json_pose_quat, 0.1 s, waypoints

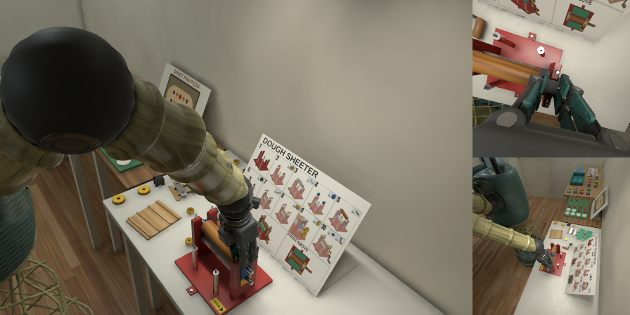R 652 -324 167, 19 5 -98, 23 -97 0, 22. Base. Camera 342 -882 913, 36 73 -58, 91 -42 3
{"arm": {"position": [0.652, -0.324, 0.167], "rotation": [0.013, -0.988, -0.116, -0.100], "gripper": 0.022}, "base": [0.000, 0.000, 0.000]}

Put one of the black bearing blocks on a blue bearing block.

{"arm": {"position": [0.652, -0.323, 0.168], "rotation": [0.012, -0.988, -0.116, -0.099], "gripper": 0.032}}
